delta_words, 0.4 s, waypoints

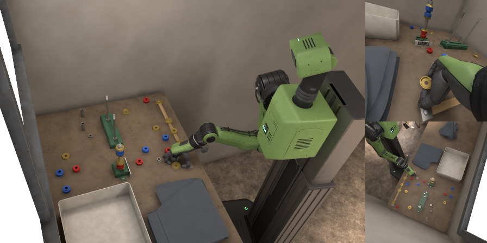R 118 1311 951, -7 95 -30, -98 -1 20, 30, tips 16 16 107, 16 78 108, 6 44 74, -10 40 66. Base. Camera 2109, 8 73 68, 99 -11 0

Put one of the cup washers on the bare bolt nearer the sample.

R down 1 tipaway 0 close 11t500507499i500494499m501500500r500500500 B500500500
